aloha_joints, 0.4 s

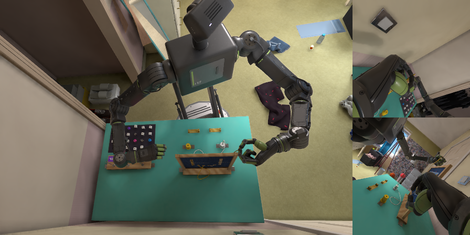R joints -14 54 17 95 132 -92 -89, 308 -322 173, 6 64 -76, 5 76 64, 6, tips 17 32 106, 18 62 108, 6 43 74, -10 41 65, -21 39 59. L joints 66 29 -50 85 132 -53 38, 483 -33 454, -61 -80 3, -79 61 9, 0, tips 19 -38 106, 19 -52 108, 6 -45 63, -10 -43 56, -22 -42 51. Torso joints 437. Base. Camera 636 -207 1206, -42 0 -91, 30 94 -14
[1.151, 0.506, -0.865, 1.491, 2.301, -0.918, 0.657, 0.00, 0.019, -0.038, 0.106, 0.019, -0.052, 0.108, 0.006, -0.045, 0.063, -0.010, -0.043, 0.056, -0.022, -0.042, 0.051, -0.242, 0.939, 0.299, 1.653, 2.308, -1.609, -1.547, 0.06, 0.017, 0.032, 0.106, 0.018, 0.062, 0.108, 0.006, 0.043, 0.074, -0.010, 0.041, 0.065, -0.021, 0.039, 0.059, 0.437, 0.000, 0.000, 0.000]

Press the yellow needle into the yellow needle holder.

[1.151, 0.507, -0.865, 1.491, 2.301, -0.918, 0.657, 0.00, 0.021, -0.048, 0.101, 0.021, -0.043, 0.102, 0.006, -0.045, 0.063, -0.010, -0.043, 0.056, -0.022, -0.041, 0.051, -0.241, 0.939, 0.300, 1.653, 2.308, -1.609, -1.547, 0.06, 0.018, 0.032, 0.106, 0.018, 0.062, 0.108, 0.006, 0.044, 0.074, -0.010, 0.041, 0.065, -0.022, 0.039, 0.059, 0.437, 0.000, 0.000, 0.000]
